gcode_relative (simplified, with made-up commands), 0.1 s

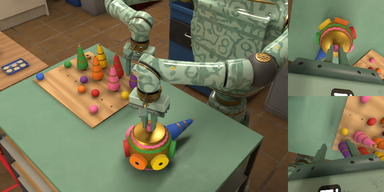R 385 -213 987, 11 -1 -99, 49 -87 7, 62. L 573 24 1016, 0 0 -100, 32 -95 0, 16. Base. Camera 1050 468 1700, -54 -53 -65, -69 72 -2

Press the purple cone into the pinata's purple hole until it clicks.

T1 G91 G1 X-8.9 Y-12.7 Z3.4 A-2.2 B4.7 C0.8 S62.5
T2 G91 G1 X0.2 Y-0.7 Z0.1 A0.1 B-0.1 C-4.3 S0.0
